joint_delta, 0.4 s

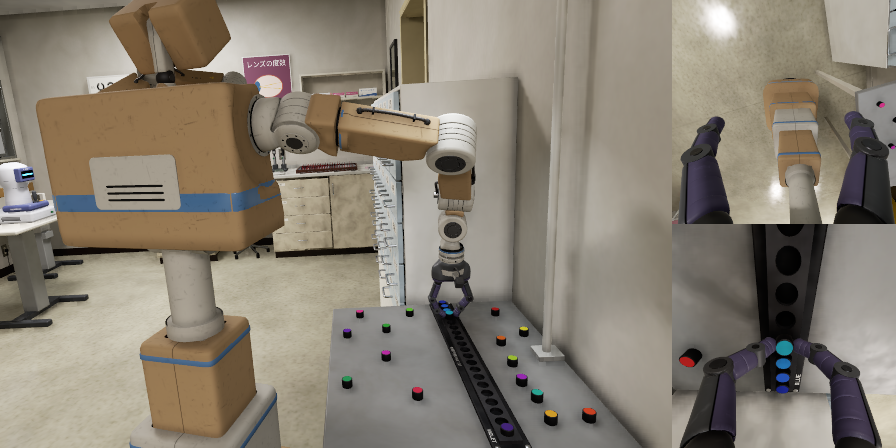R joints 46 79 -84 87 -44 -4 -10, 282 -548 33, 13 4 -99, -26 97 0, 16, tips 0 -16 145, 0 16 146. L joints 120 -7 -112 74 -74 35 -101, 407 48 330, 0 0 -100, 0 -100 0, 126, tips 0 75 146, 0 -74 147. Torso joints 627. Base. Camera -816 -608 523, 93 29 -22, 29 -96 -6

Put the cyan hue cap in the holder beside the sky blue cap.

R516471502473455489502485t500510497i500484494 L500499500499500500500500 B500500500
